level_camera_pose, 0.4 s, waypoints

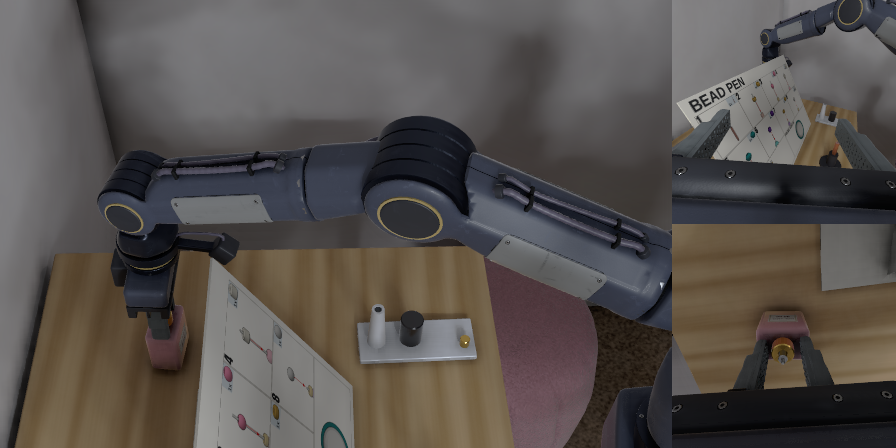R -207 963 675, -2 100 0, -2 0 -100, 33. L 55 753 187, -37 13 92, 93 0 37, 110. Camera 1046, 0 76 65, 100 0 0
R448741419498600500498500400033 L514688297463513592593500537110

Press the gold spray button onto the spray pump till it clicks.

R449739419498600499499499400033
